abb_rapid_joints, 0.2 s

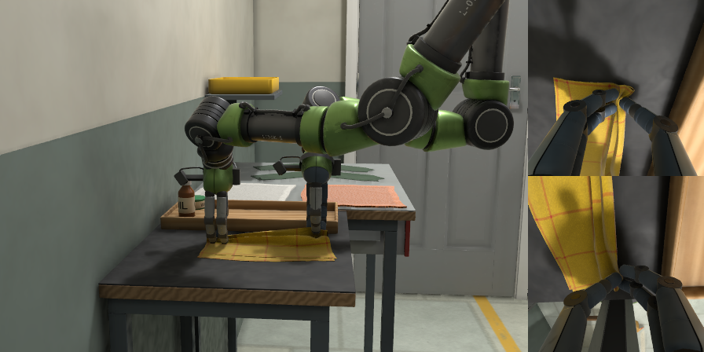R joints -16 -6 107 42 -89 107, 408 -43 837, 0 7 -100, 5 -100 -7, 0, tips 0 -1 144, 12 13 144, -12 9 148. L joints -19 26 65 36 -77 108, 596 -19 819, 0 4 -100, 5 -100 -4, 1, tips 0 13 146, 12 -5 147, -12 -5 147. Torso joints 658. Base. Camera 316 1102 1154, 16 -97 -19, -99 -17 -1
T_ROB_R: MoveAbsJ [-15.8,-5.7,107.4,42.3,-89.5,107.4], vmax, fine, tool0;
T_ROB_R: g_MoveTo 0.0;
T_ROB_R: Set_thumb [0.0,-0.7,144.2];
T_ROB_R: Set_index [11.5,13.5,144.1];
T_ROB_R: Set_middle [-11.5,9.0,147.7];
T_ROB_L: MoveAbsJ [-19.2,25.9,64.6,35.5,-76.9,107.9], vmax, fine, tool0;
T_ROB_L: g_MoveTo 0.9;
T_ROB_L: Set_thumb [0.0,13.1,146.3];
T_ROB_L: Set_index [11.5,-4.8,147.0];
T_ROB_L: Set_middle [-11.5,-5.0,147.5];
Set_torso [658.2];
Set_base [0.0,0.0,0.0];

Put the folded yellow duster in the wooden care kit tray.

T_ROB_R: MoveAbsJ [-15.5,-5.6,107.8,42.3,-90.0,107.6], vmax, fine, tool0;
T_ROB_R: Set_thumb [0.0,12.5,137.3];
T_ROB_R: Set_index [11.5,10.0,142.9];
T_ROB_R: Set_middle [-11.5,-6.8,141.3];
T_ROB_L: MoveAbsJ [-19.3,26.0,64.5,35.5,-76.9,108.0], vmax, fine, tool0;
T_ROB_L: g_MoveTo 0.1;
T_ROB_L: Set_thumb [0.0,-2.5,139.7];
T_ROB_L: Set_index [11.5,4.9,142.4];
T_ROB_L: Set_middle [-11.5,8.1,141.9];
Set_base [0.1,0.0,0.0];
